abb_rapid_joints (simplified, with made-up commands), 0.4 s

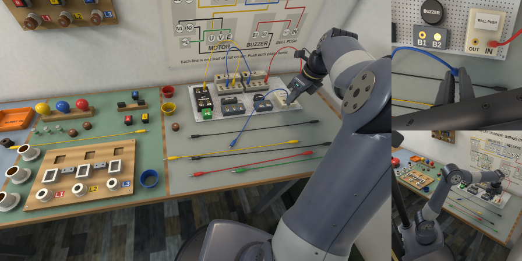R joints 1 36 63 7 76 -56, 599 17 92, 10 12 -99, 80 -60 1, 10. Torso joints 327. Base. Head 20 52. Camera 12 179 545, 58 21 -79, 34 -94 0
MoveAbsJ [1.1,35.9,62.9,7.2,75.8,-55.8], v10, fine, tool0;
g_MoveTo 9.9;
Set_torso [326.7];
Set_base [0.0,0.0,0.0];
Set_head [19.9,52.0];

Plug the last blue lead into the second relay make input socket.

MoveAbsJ [-1.5,34.8,66.5,16.0,58.9,-40.6], v200, fine, tool0;
g_MoveTo 0.0;
